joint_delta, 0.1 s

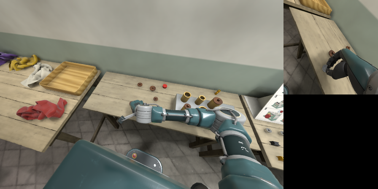R joints 62 15 -100 119 24 -74 70, 346 159 40, 0 1 -100, 74 67 1, 11, tips 16 33 125, 24 58 126, 7 61 126, -10 40 66, -21 39 60. Torso joints 708. Base. Camera 120 24 619, 53 21 -82, 36 -93 0

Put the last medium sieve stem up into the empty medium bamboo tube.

R498500499497497503500489t499505500i500494500m500494500r500500500l500500500 B500500500
